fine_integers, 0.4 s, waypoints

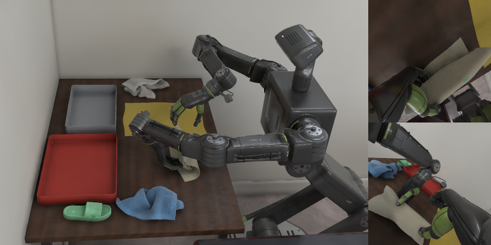R 414 -60 941, 23 4 -97, 96 17 24, 70, tips 15 4 124, 21 89 125, 4 89 125, -13 90 122, -27 92 108. L 423 23 854, -97 -1 -24, -24 1 97, 58, tips 15 -5 124, 21 -78 126, 4 -77 125, -13 -70 122, -28 -72 109. Base. Camera 640 1390 1935, -12 -82 -56, -99 11 6
41408,-6000,94080,19100,22786,2736,6977,1486,433,12414,2092,8908,12506,412,8910,12510,-1251,8962,12158,-2748,9151,10841,42287,2266,85386,13843,-13884,-10739,5783,1529,-470,12415,2085,-7825,12555,414,-7682,12519,-1264,-6982,12157,-2809,-7221,10926,0,0,0

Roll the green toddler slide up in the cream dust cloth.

41774,-4646,90568,19576,22042,2912,6154,1483,1178,12412,2091,8450,12505,412,8754,12511,-1252,8753,12158,-2733,8878,10865,42308,2269,85390,13846,-13879,-10736,4289,1595,-1861,12403,2039,-6848,12442,440,-7293,12429,-1240,-6945,12128,-2800,-7228,10924,-15,-1,1
